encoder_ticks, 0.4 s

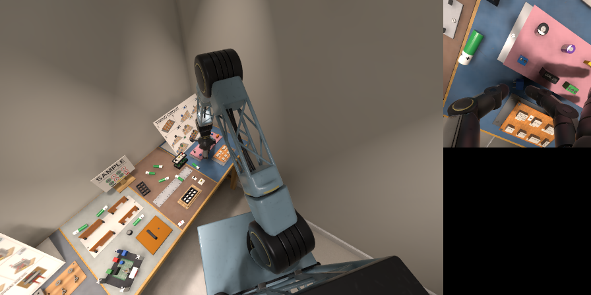R joints -11 49 -2 105 4 27 28, 694 108 45, -1 0 -100, 93 -37 -1, 27, tips 0 -26 176, 30 125 157, 0 24 178, -30 124 157. Torso joints 599. Base. Camera 14 184 924, 62 -17 -77, -26 -97 0
1920,2601,2023,3242,2095,2359,2362,27,0,-26,176,30,125,157,0,24,178,-30,124,157,599,0,0,2048

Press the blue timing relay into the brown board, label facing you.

1916,2604,2020,3245,2097,2347,2367,28,0,-27,176,30,124,157,0,24,178,-30,125,157,599,0,0,2048
